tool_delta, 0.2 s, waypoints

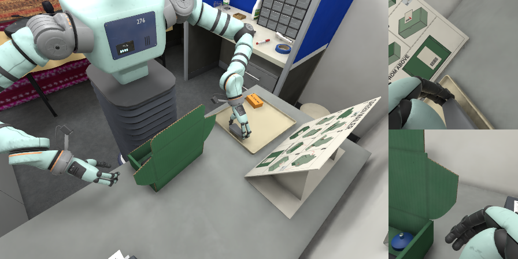R -230 539 300, 44 77 46, 72 0 -69, 30, tips 13 18 104, 18 60 105, 3 61 105. L 201 631 553, 0 100 0, -56 0 83, 75, tips 13 2 104, 18 -85 105, 3 -86 105. Base. Camera 1484, 2 75 66, 100 -3 0

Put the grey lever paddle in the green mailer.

R500500500500500500501t500499500i501500500 L501499467500500500485t501472499i499519502m501510501 B500500500
